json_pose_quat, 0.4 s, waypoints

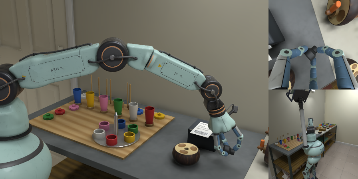R 436 -644 73, 19 -32 -93, -75 -66 8, 32, tips 0 -26 147, 17 10 144, -23 14 146. Base. Camera -617 -914 683, 79 51 -35, 55 -84 1
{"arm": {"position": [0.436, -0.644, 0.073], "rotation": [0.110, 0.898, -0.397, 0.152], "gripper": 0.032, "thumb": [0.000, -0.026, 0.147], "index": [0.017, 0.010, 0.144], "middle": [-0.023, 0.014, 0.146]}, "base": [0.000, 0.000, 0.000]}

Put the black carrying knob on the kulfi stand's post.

{"arm": {"position": [0.432, -0.623, 0.133], "rotation": [0.025, 0.899, -0.423, 0.109], "gripper": 0.017, "thumb": [0.000, -0.017, 0.144], "index": [0.013, 0.008, 0.142], "middle": [-0.015, 0.004, 0.142]}}
